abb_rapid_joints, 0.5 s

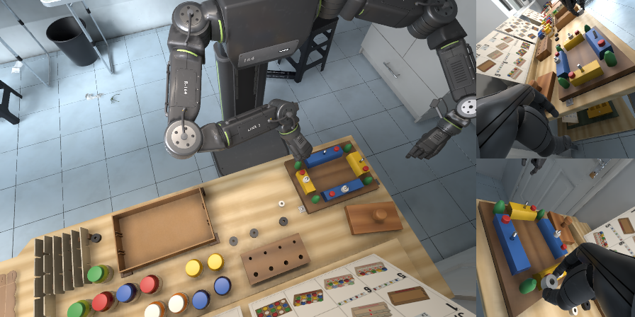R joints 71 27 -101 124 29 -73 77, 395 26 76, 0 -1 -100, 86 51 0, 7, tips 13 26 104, 13 53 104, 6 38 53, -9 36 47, -18 35 43. L joints 75 67 -96 71 131 -58 -83, 513 399 74, 1 0 -100, -38 93 0, 19, tips 13 -17 104, 13 -62 105, 5 -36 62, -8 -34 56, -18 -33 50. Torso joints 675. Base. Camera 695 -289 845, -42 14 -90, 33 94 -1
T_ROB_R: MoveAbsJ [70.7,26.8,-100.6,123.9,28.6,-73.3,76.5], vmax, fine, tool0;
T_ROB_R: g_MoveTo 6.7;
T_ROB_R: Set_thumb [13.0,25.8,104.1];
T_ROB_R: Set_index [12.9,52.6,104.5];
T_ROB_R: Set_middle [5.7,37.6,52.8];
T_ROB_R: Set_ring [-8.9,36.2,47.0];
T_ROB_R: Set_little [-18.2,35.1,43.1];
T_ROB_L: MoveAbsJ [74.8,67.1,-95.7,70.8,130.6,-57.7,-82.6], vmax, fine, tool0;
T_ROB_L: g_MoveTo 19.2;
T_ROB_L: Set_thumb [12.6,-17.4,104.2];
T_ROB_L: Set_index [12.7,-62.0,105.0];
T_ROB_L: Set_middle [5.5,-36.3,62.4];
T_ROB_L: Set_ring [-8.5,-34.0,55.6];
T_ROB_L: Set_little [-17.6,-33.0,49.9];
Set_torso [675.3];
Set_base [0.0,0.0,0.0];

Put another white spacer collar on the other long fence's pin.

T_ROB_R: MoveAbsJ [70.1,7.4,-100.5,106.7,31.7,-69.5,72.2], vmax, fine, tool0;
T_ROB_R: g_MoveTo 0.0;
T_ROB_R: Set_thumb [13.8,36.9,100.9];
T_ROB_R: Set_index [14.8,41.7,100.8];
T_ROB_R: Set_middle [5.6,37.7,52.8];
T_ROB_R: Set_ring [-9.1,36.4,46.6];
T_ROB_R: Set_little [-17.8,35.1,43.1];
T_ROB_L: MoveAbsJ [74.9,67.2,-95.7,71.1,130.5,-57.7,-82.3], vmax, fine, tool0;
T_ROB_L: Set_thumb [12.7,-17.1,104.2];
T_ROB_L: Set_index [12.6,-62.0,105.0];
T_ROB_L: Set_middle [4.7,-36.3,62.0];
T_ROB_L: Set_ring [-8.5,-34.0,55.9];
T_ROB_L: Set_little [-17.3,-33.1,50.0];
Set_torso [674.5];
Set_base [0.0,0.1,0.0];
